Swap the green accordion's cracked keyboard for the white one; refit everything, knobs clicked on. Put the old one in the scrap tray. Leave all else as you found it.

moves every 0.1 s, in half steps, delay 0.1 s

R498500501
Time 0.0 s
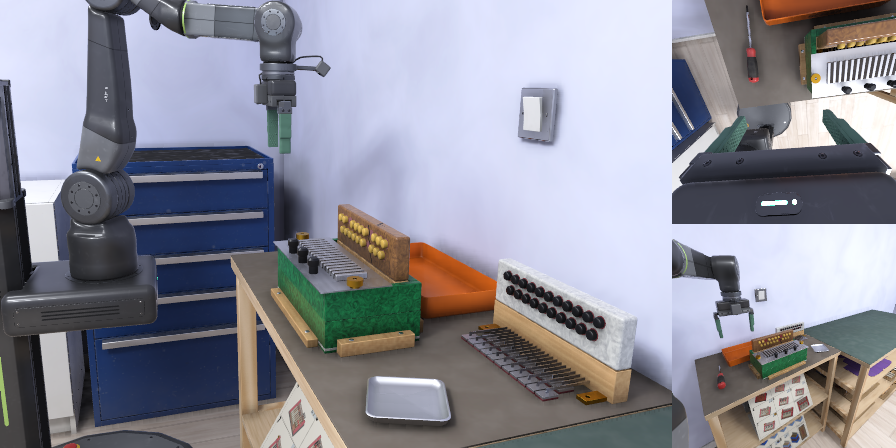C513 R471531540500600500527500404110e386453570

R498494501
R498480501e500482500
R498464501e500464500
R498452501e500456500
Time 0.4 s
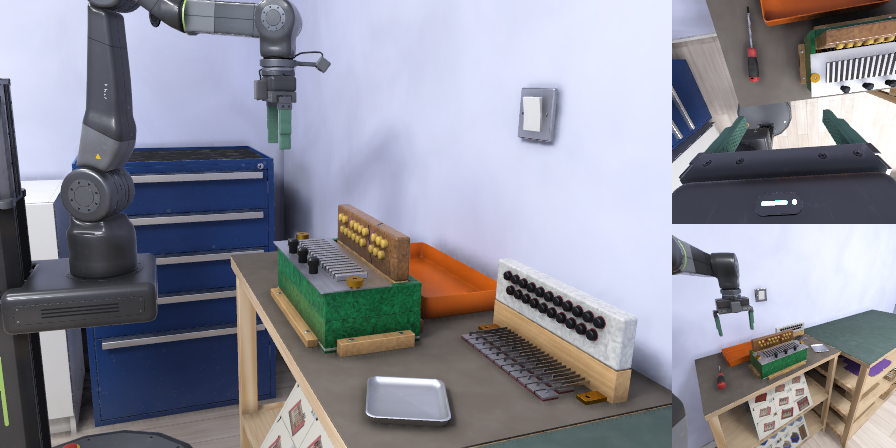C513 R471528540500600500527500404110e386452570

R498448501e498458501
R498452501e500460500
R498460501e500460500
R500464500e502460499
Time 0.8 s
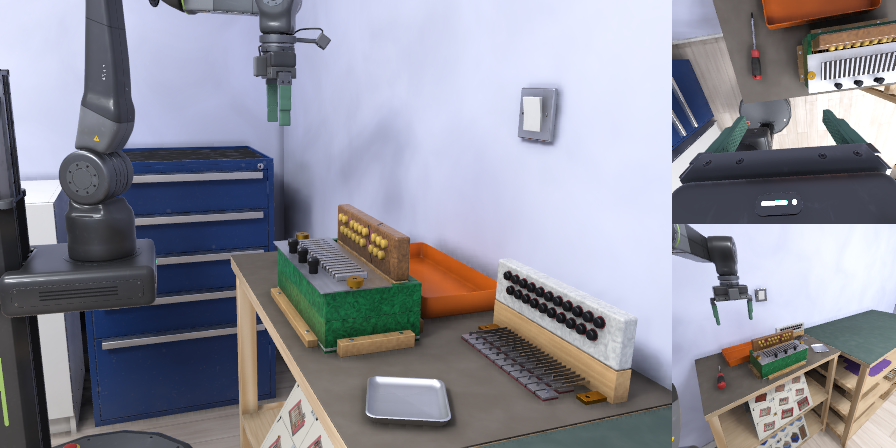C513 R471517540500600500527500404110e385443570

R500472500e503460500
Re502476499
hold
hold
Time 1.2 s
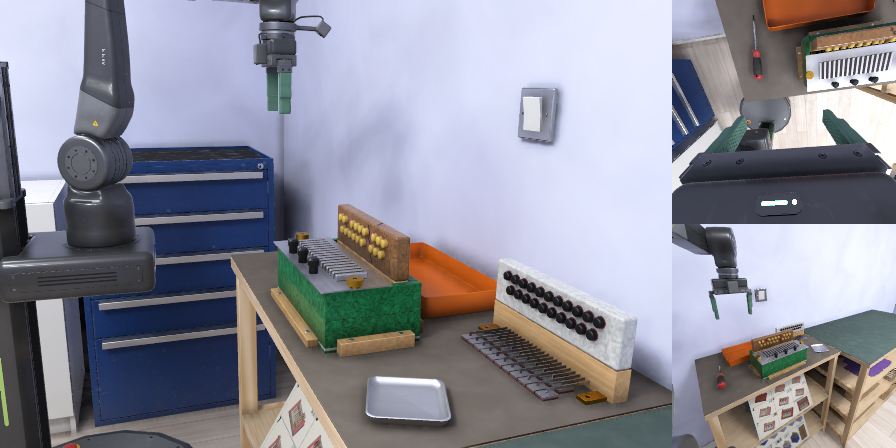C513 R471513540500600500527500404110e386435570

R498496501
hold
hold
B500496500
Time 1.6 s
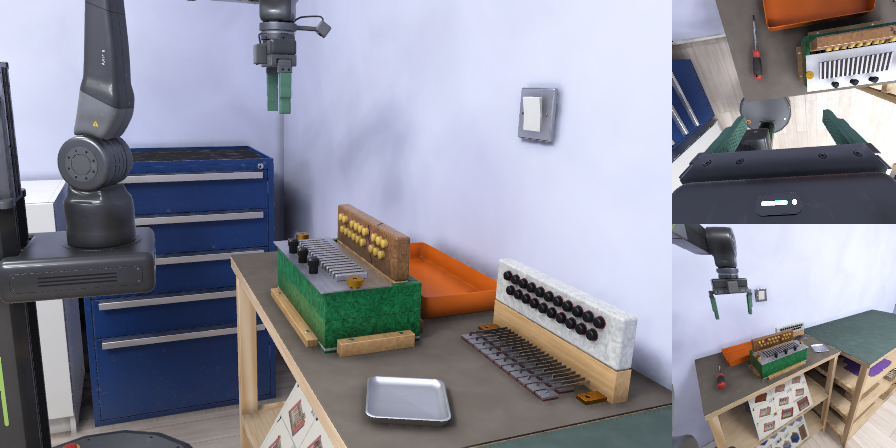C513 R471513540500600500527500404110e386435570

B500488501
B500479501
B499471501
B499463501
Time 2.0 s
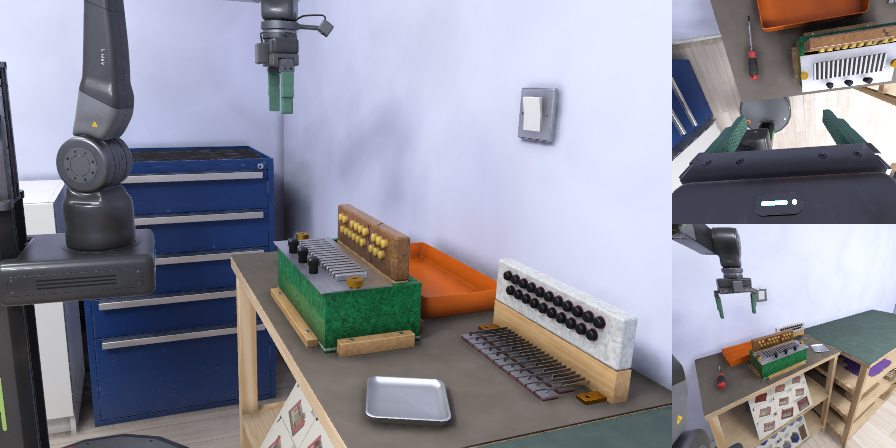C513 R473513536500600500527500404110e387435565

B499456502
B499450502
B499444503
B499439503
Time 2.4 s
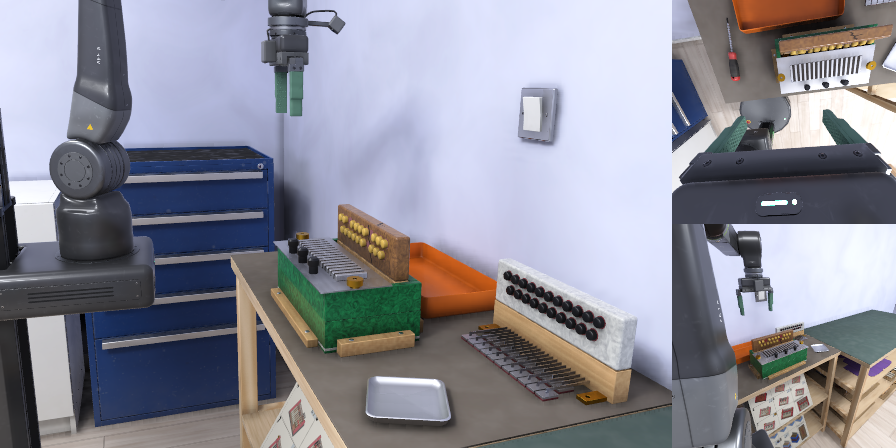C513 R478513515500600500528500404110e392435547

B499436503
B499433503
B498431503
B498430503
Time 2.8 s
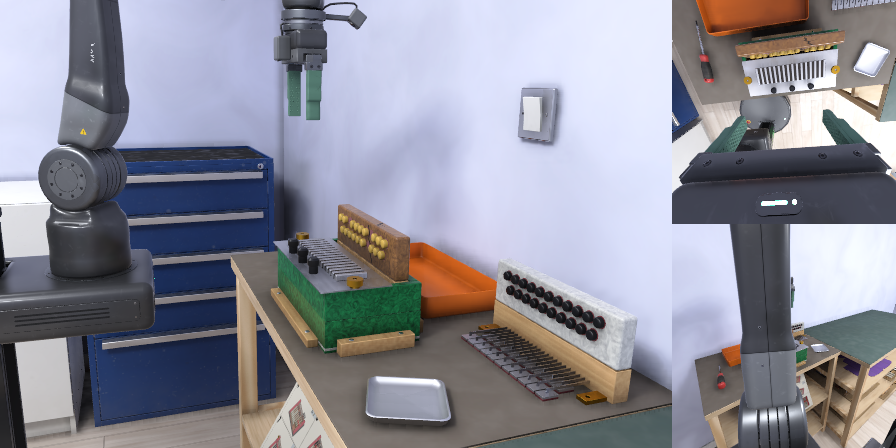C513 R486513489500600500529500404110e399435521

B499431503
B499433503
B499435503
B499438503
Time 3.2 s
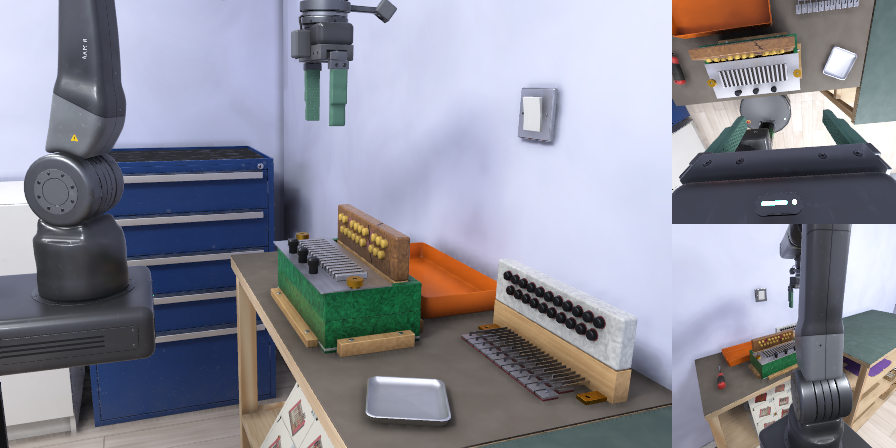C513 R495513460500600500530500404110e407435492

B499443502
B499448502
B499455502
B499462502
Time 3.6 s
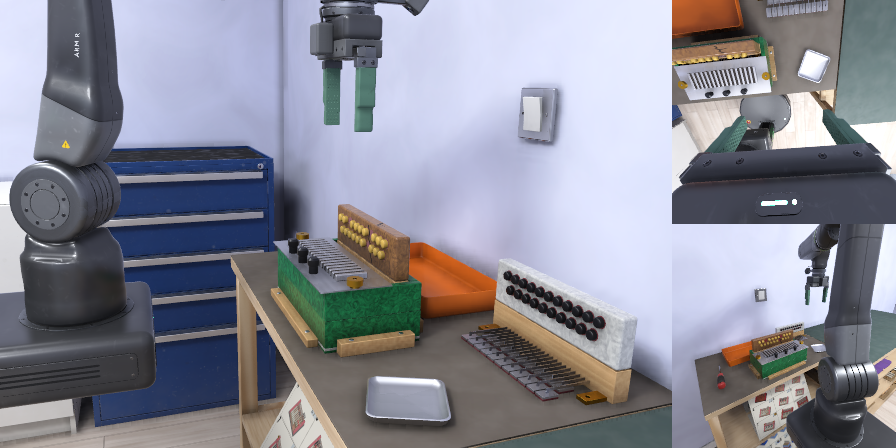C513 R501513440500600500530500405110e414435467

B499469501
B499477501
B500485501
hold
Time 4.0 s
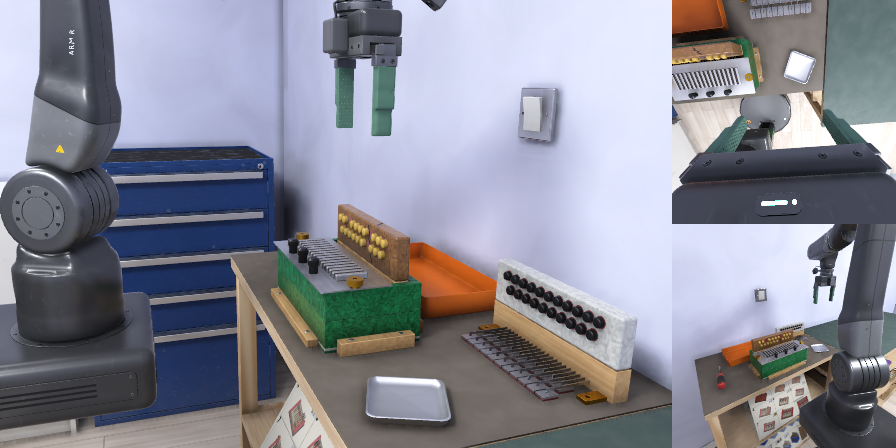C513 R505513426500600500531500405110e418435454

hold
hold
hold
hold
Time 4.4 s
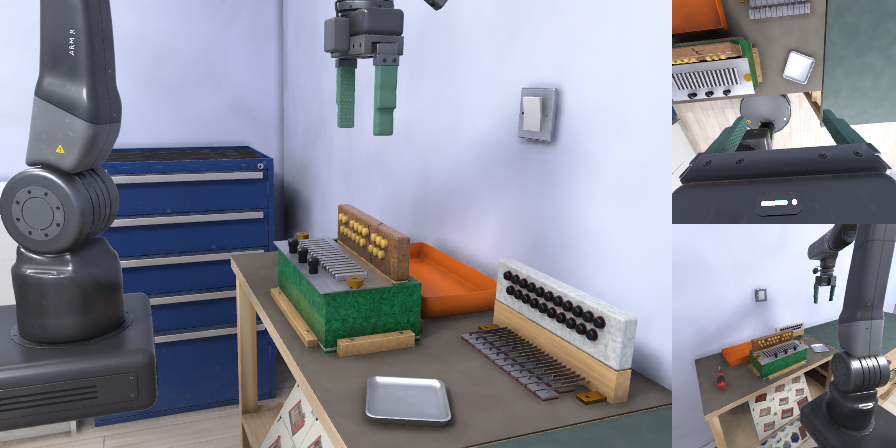C513 R505513426500600500531500405110e419435453

R492510523500500500460
R481524550500500500460
R471538574500500500460
R464548591
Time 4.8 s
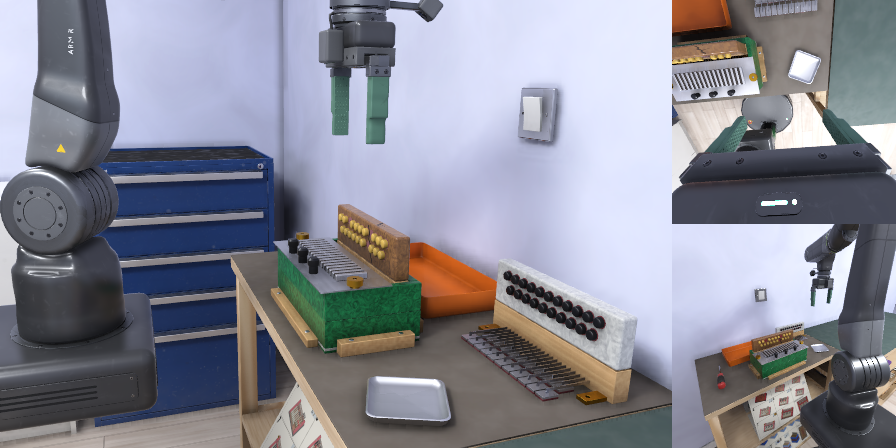C513 R503517433500600500531500405110e417435453

R462554603
R462556605502500499460
R462556605502500499466
R461556604
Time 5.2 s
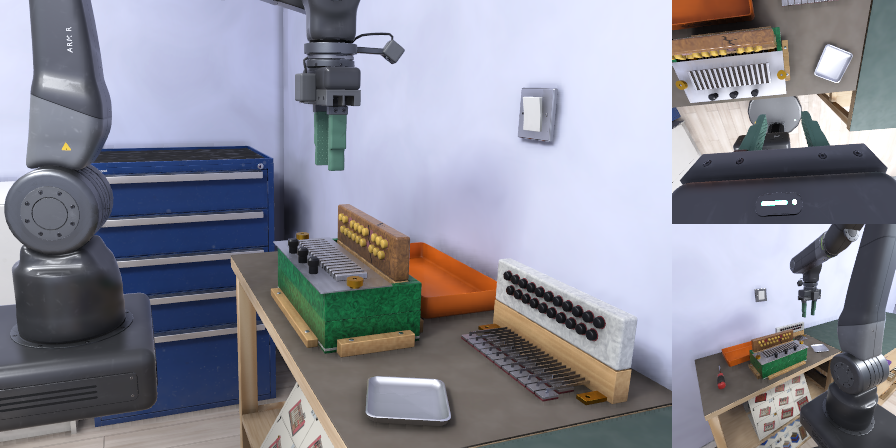C513 R494529455500600500531500405039e410434456

R463554597
R468550586
R479544561
R488536535
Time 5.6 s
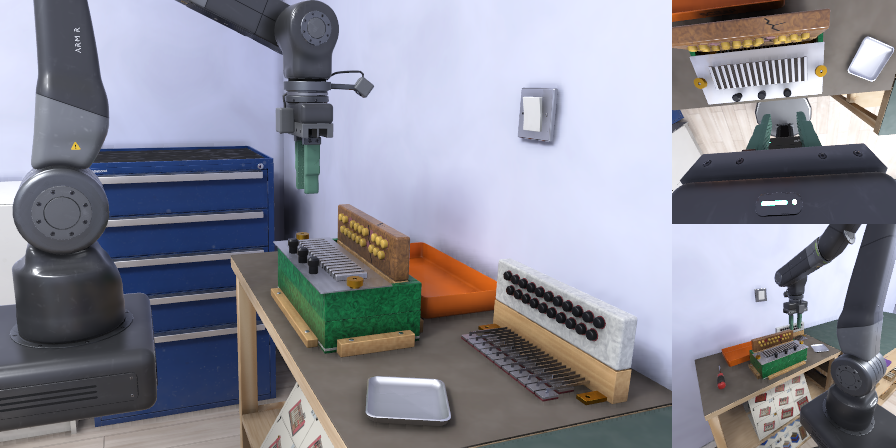C513 R487539473500600499531499405035e409434457

R494522516
hold
hold
hold
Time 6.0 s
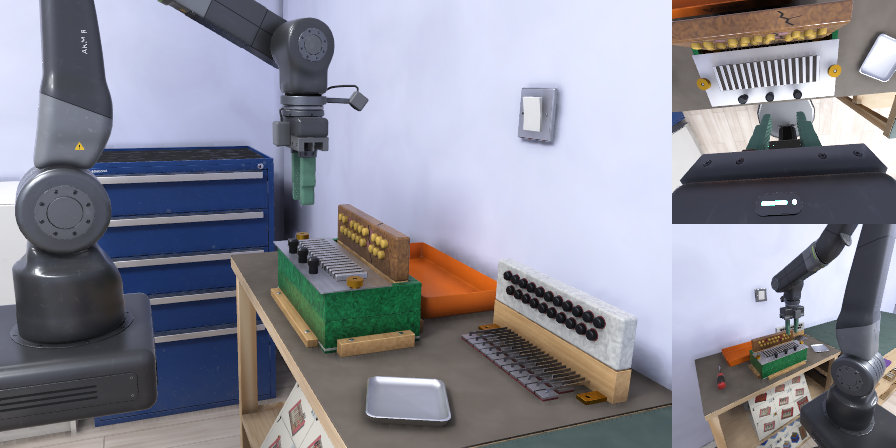C513 R486545478500600500531500405035e411434459

hold
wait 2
R506524488
R514550478
R518566473
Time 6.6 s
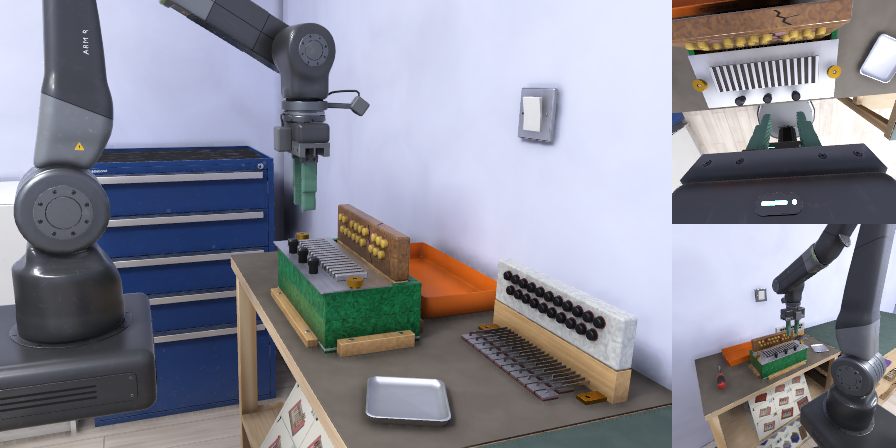C513 R486546477500600500531500405035e413434460

R516570474500498500500
R511564480
R506554491
R500546497
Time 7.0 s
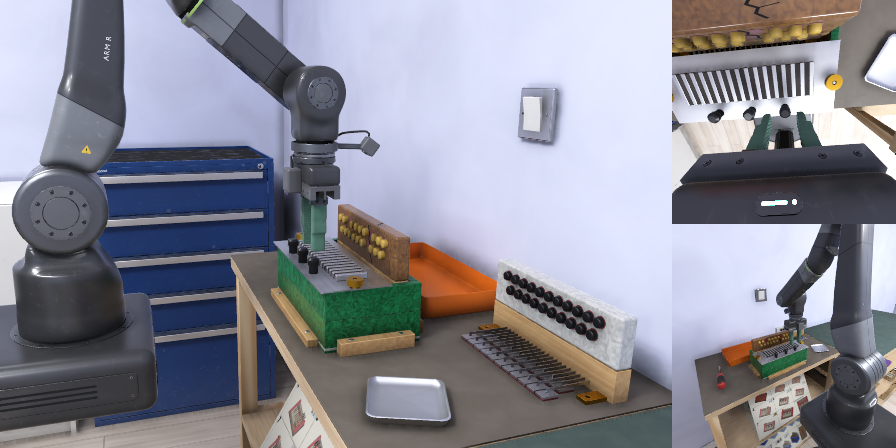C513 R490563471500600500531501405035e425437464

R499540498
R499524498
hold
hold
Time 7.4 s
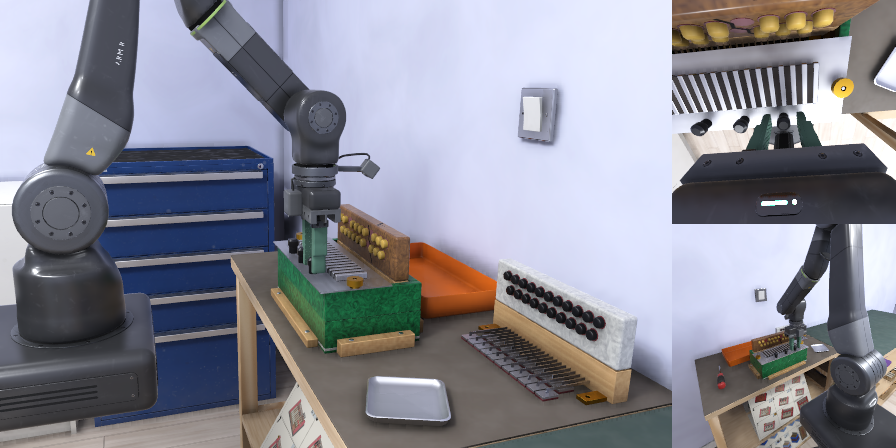C513 R490570471500600500532500405035e433439466

R498498501500500500464
hold
hold
R499500498
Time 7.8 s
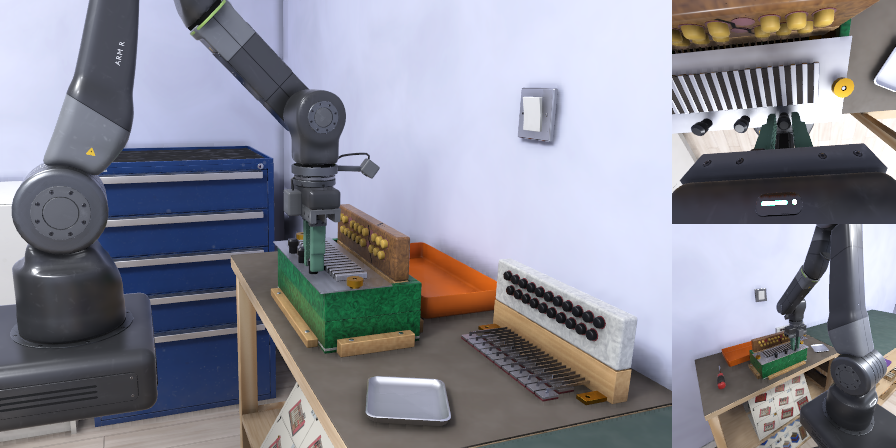C513 R490570471500600500532500405018e433439466

hold
hold
R499490498
R499480498
R499470498
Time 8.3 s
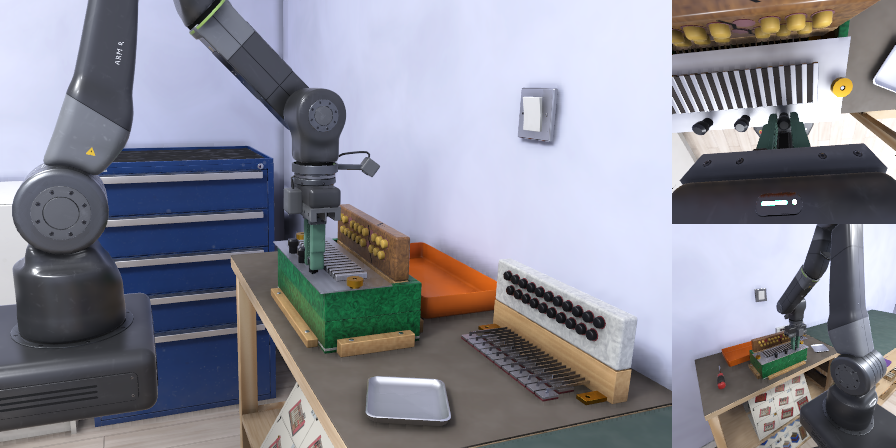C513 R490568471500600500532500405017e432439466

R500466490
R506474457
R511486419
R516500391
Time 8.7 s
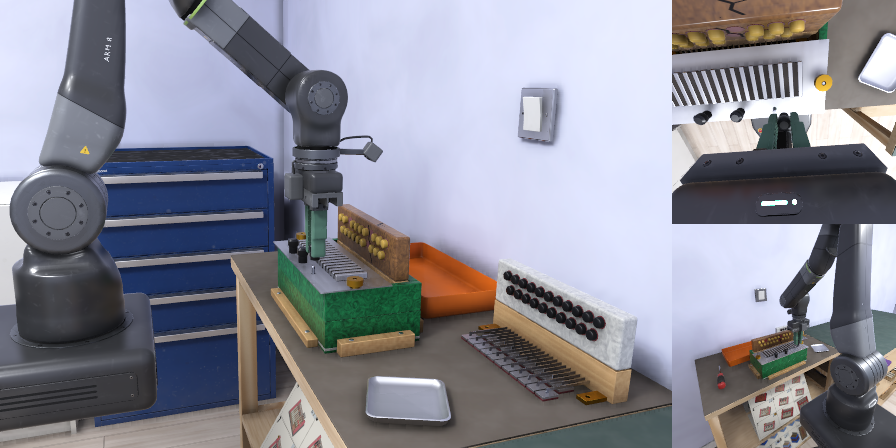C513 R491563465500600501532501405017e427437463

R518516380
R516552391
R513584410
R509598433
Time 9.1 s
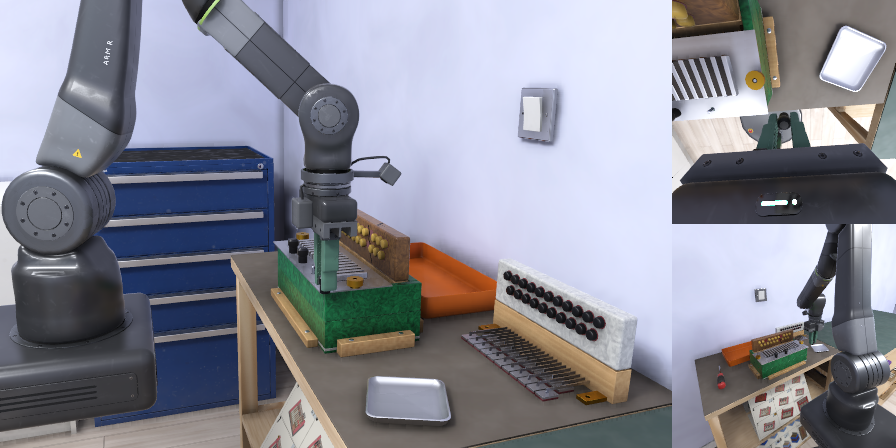C513 R495570441500600501531501405017e436439456

R505594452
R502580472
R500564486
R499544496
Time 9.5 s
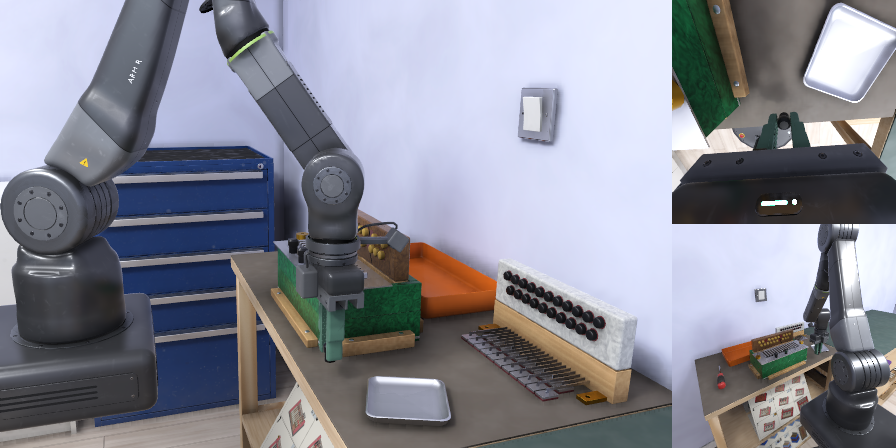C513 R497588432499600501531501405017e456448451

R497526500499500498516
R497512500
R498502501
hold
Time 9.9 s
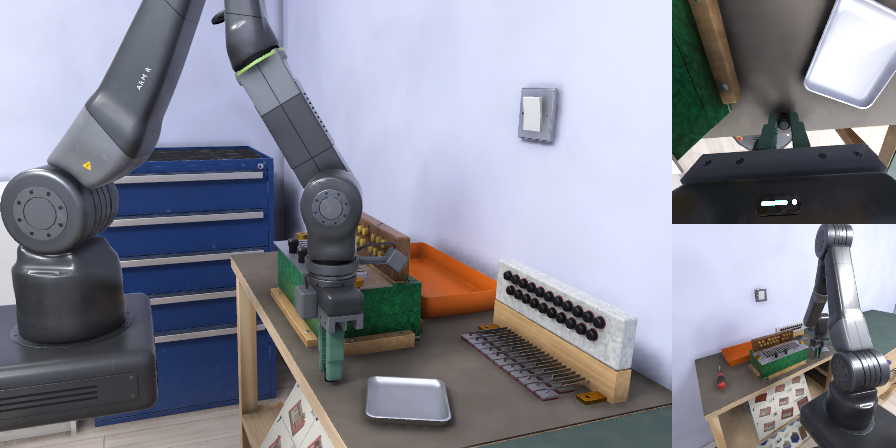C513 R497594431500600500532500405017e462452450

hold
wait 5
R496498501
hold
hold
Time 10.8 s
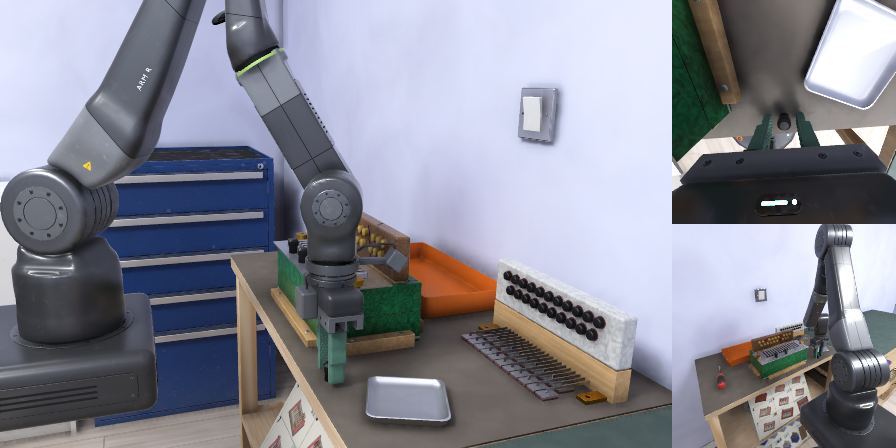C513 R497594431500600500531500405033e462452450

hold
R498470504
R493440507
R476414522
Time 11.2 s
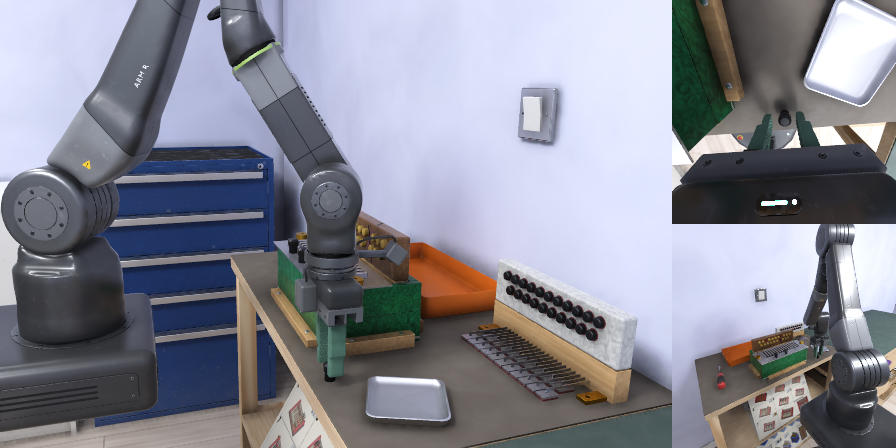C513 R497590432500600500531500405033e460450450

R462402539
R455394554
R448398566
R452418588
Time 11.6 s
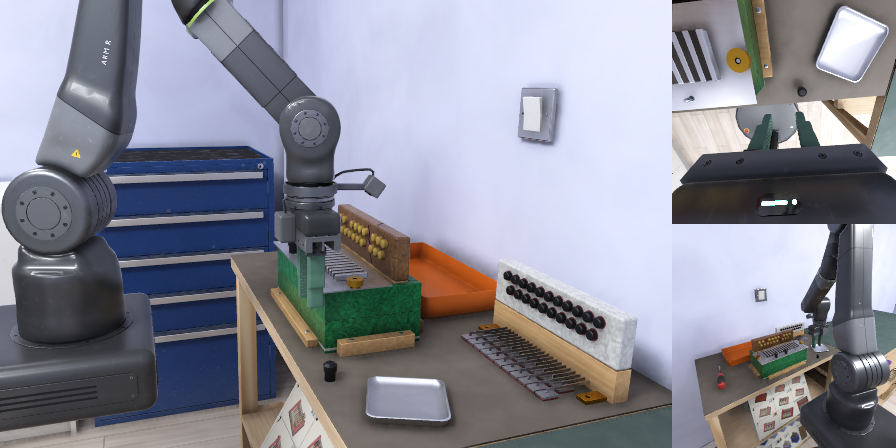C513 R488569441501600500531499405033e435439455

R458444608
R477472624
R496494630
R515506622
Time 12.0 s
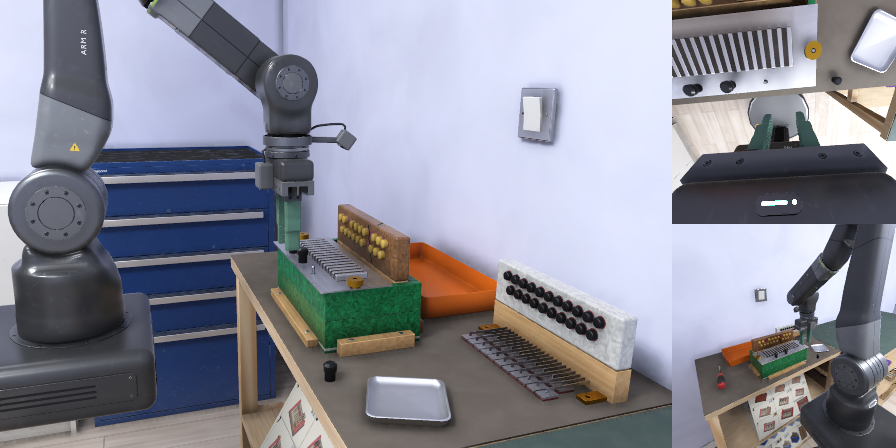C513 R481558461501600499531499405033e415435458

R524512608
R522526573
R513540540
R506548515
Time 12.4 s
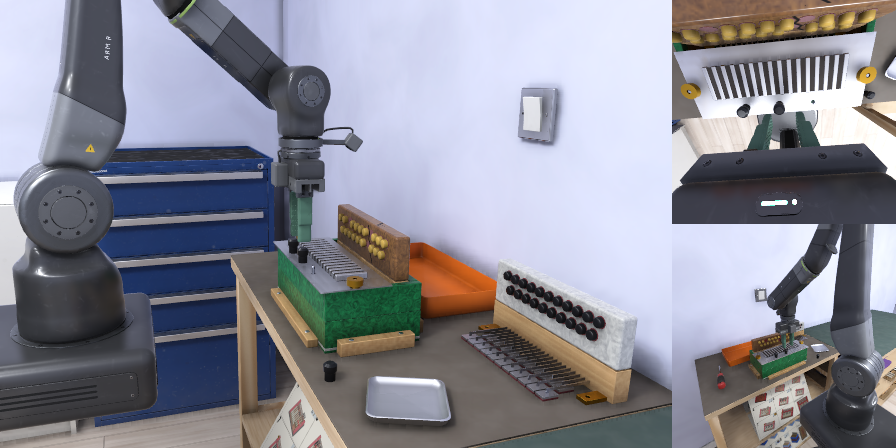C513 R485562484500600499531499405033e422436466

R502544506503500500467
R498526501
R499508498500500500500
hold
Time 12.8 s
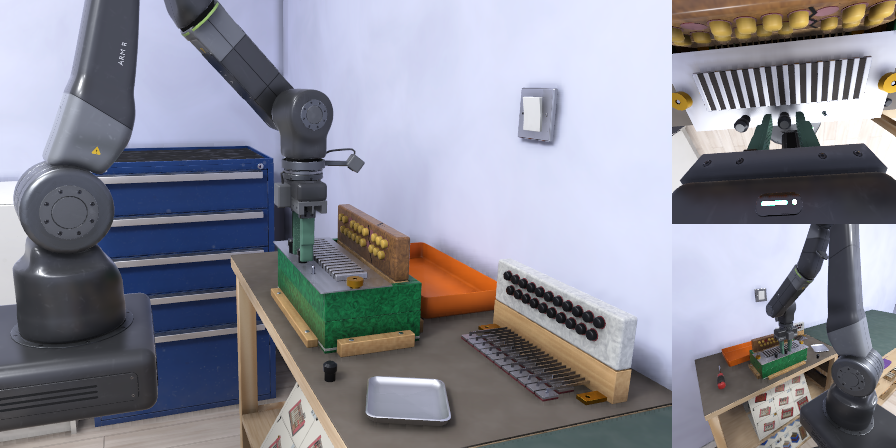C513 R485570486500600500531500405033e429439471

hold
hold
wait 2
R500490500
R500480500
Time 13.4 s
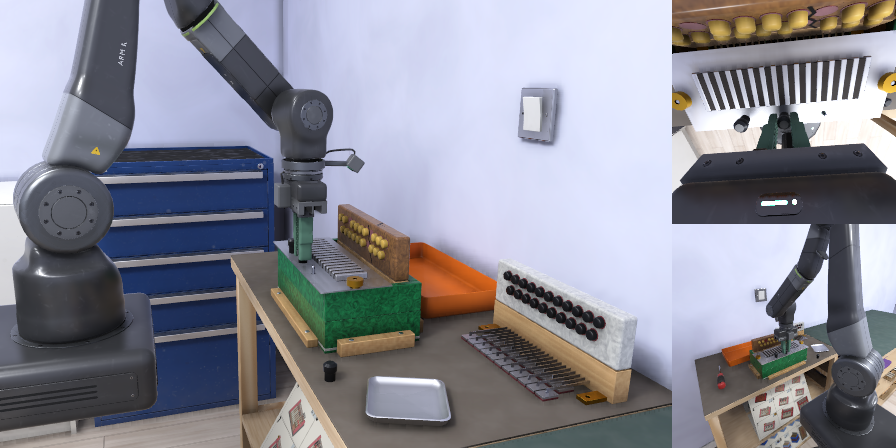C513 R485570486500600500531500405017e430439471

R499470498
R503466493
R521464471
R542466446
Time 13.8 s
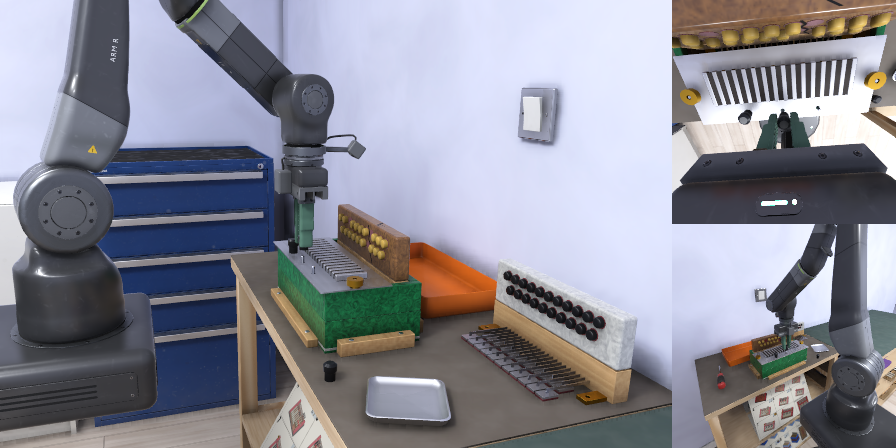C513 R486563484500600500532500405017e425437468

R561474420
R574480407
R581488399
R579498397
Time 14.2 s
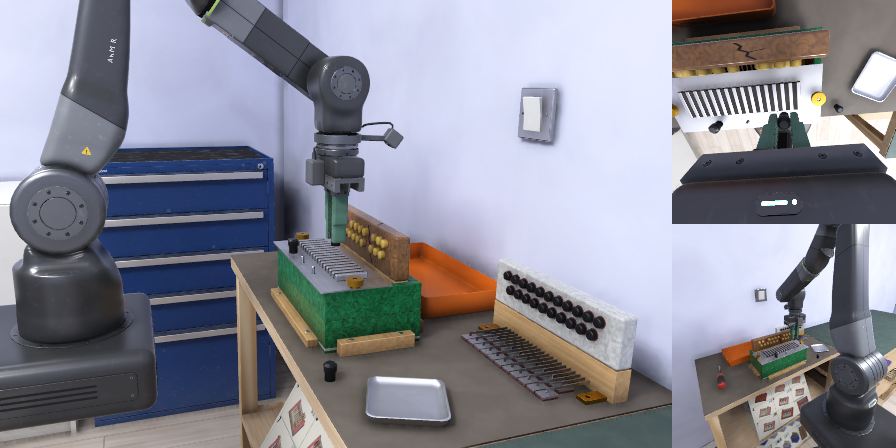C513 R498558470500600501531501405017e430438464

R576518400
R572540408
R557574428
R537602452
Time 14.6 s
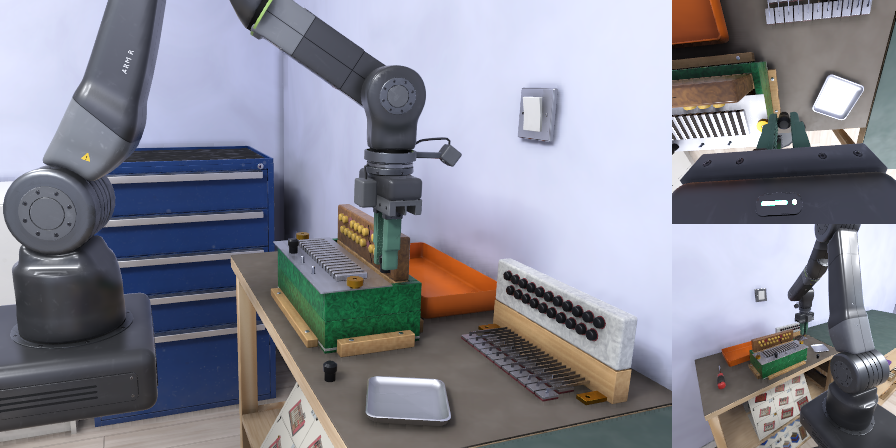C513 R518563446499600501531501405017e446443458

R521606471
R512598482
R504580492
R500562497
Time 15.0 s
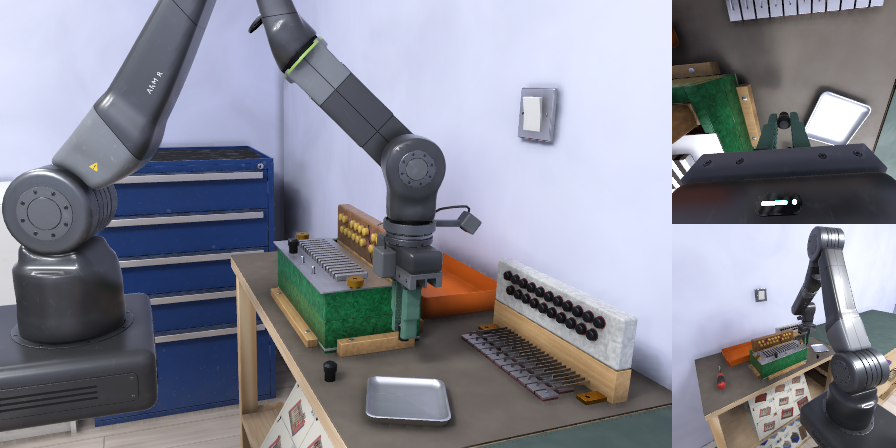C513 R522586440499600500531500405017e465454456

R498542501
R498526501500500500516
R498512501
hold
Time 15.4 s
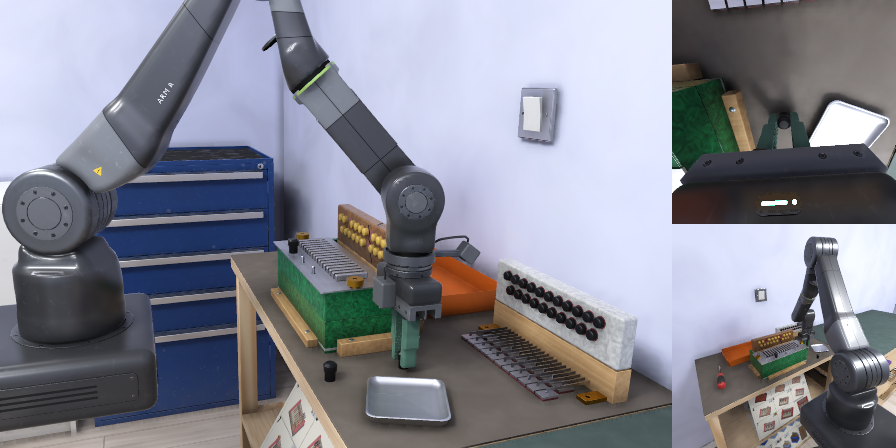C513 R522594440499600500531500405017e472459455

hold
hold
hold
R497472502
R495444503
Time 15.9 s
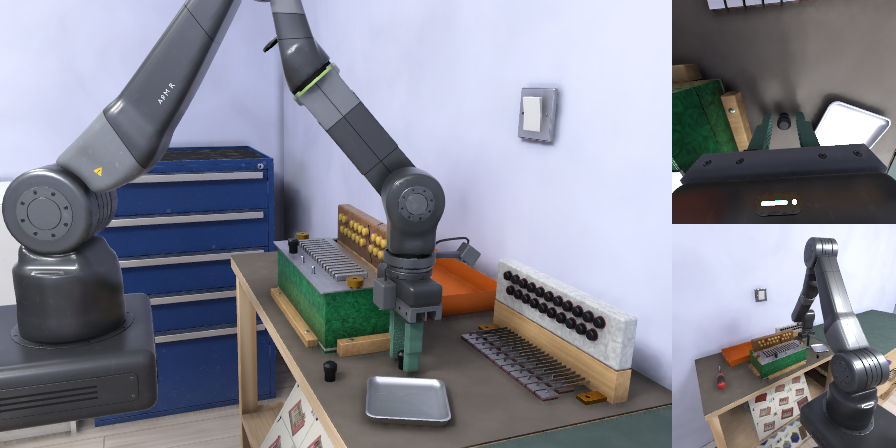C513 R523594440499600500531500405033e472460455

R491420509
R487404516
R479394529
R468394545
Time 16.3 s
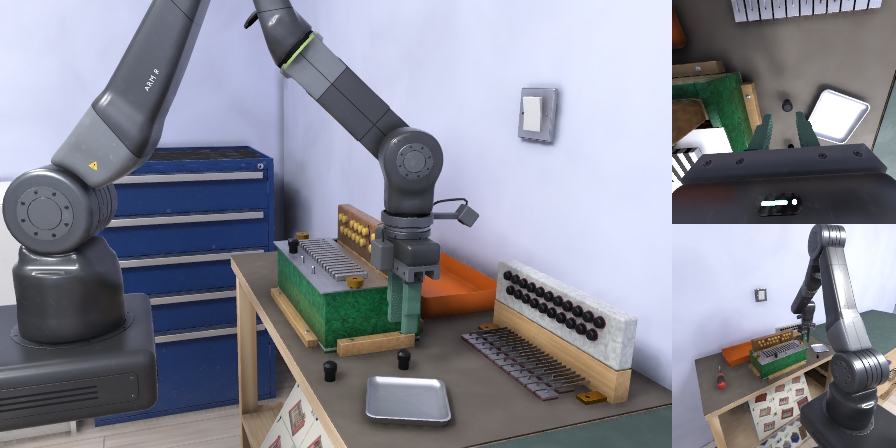C513 R521578442500600500531500405033e461451456

R454416567500500500500
R441444586
R434470598
R429488601
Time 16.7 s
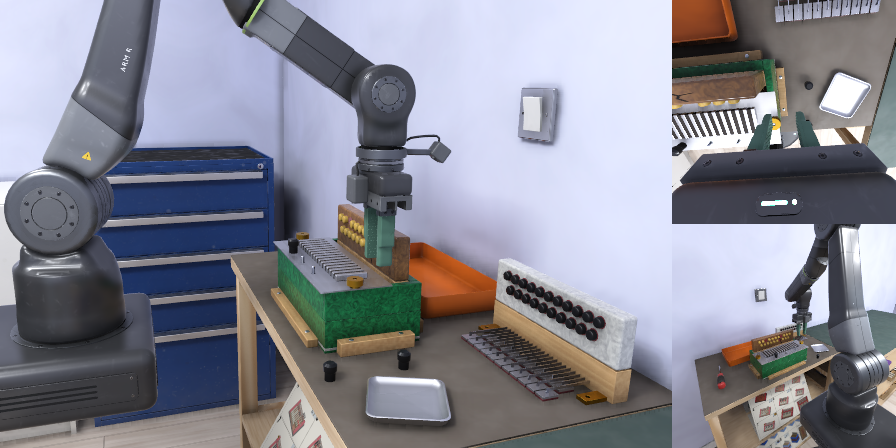C513 R513561453500600500531500405033e441441461

R429498604
R429500604
R428500602
R431502600
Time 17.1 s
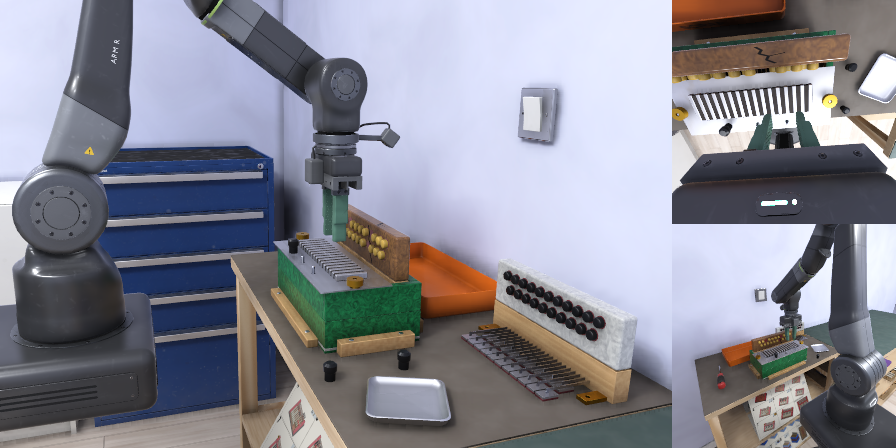C513 R496558478500600499531499405033e428438466

R440508589
R450516572
R467528547
R483540524
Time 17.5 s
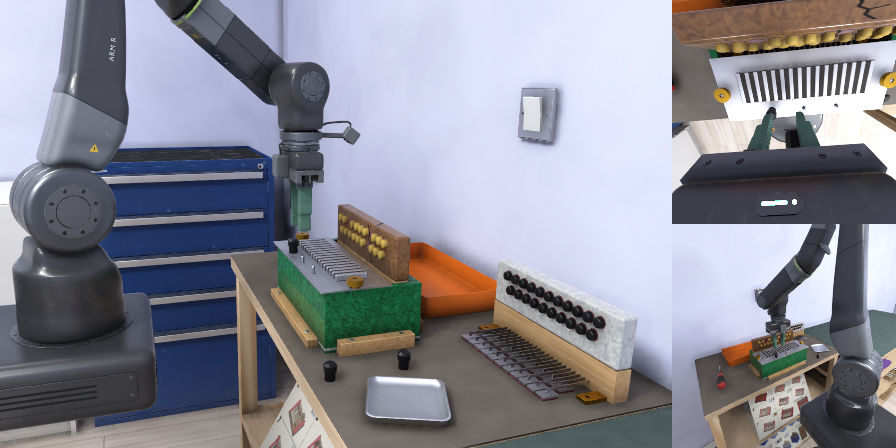C513 R483560497500600499531499405033e422437470

R494544509
R498540501500500500467
R499524498
hold
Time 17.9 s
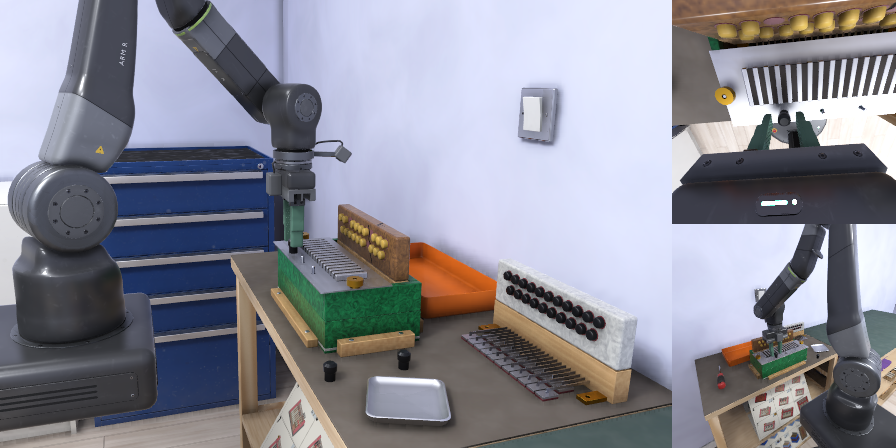C513 R481569500500600499531499405033e427439476

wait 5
R499500498
hold
hold
R499492498
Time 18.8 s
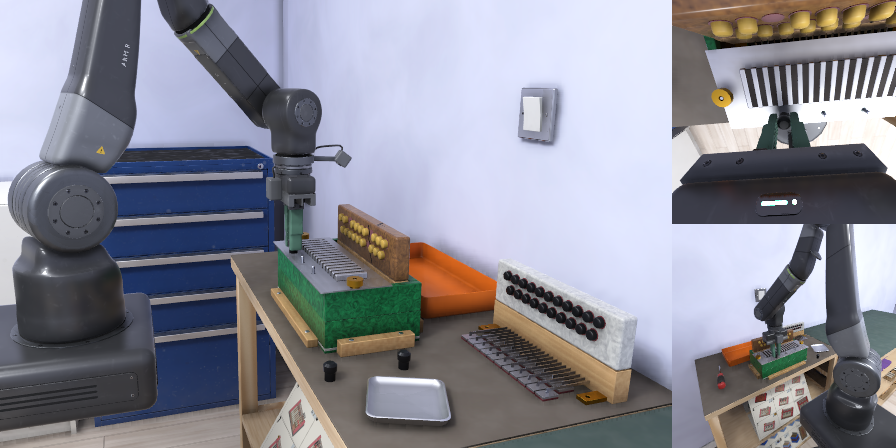C513 R481570500500600500531500405017e427439476

R499482498
R499472498
R499466506
R499462530
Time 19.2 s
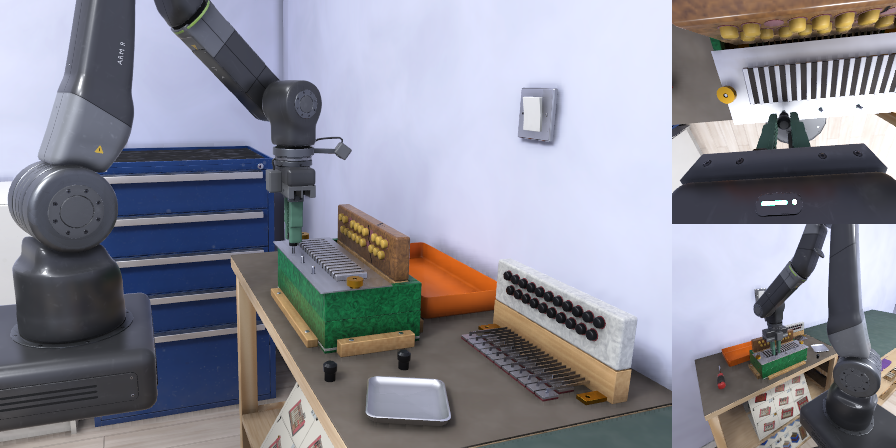C513 R481565500500600499531499405017e425438474

R501462560
R504468593
R505484611
R503518613
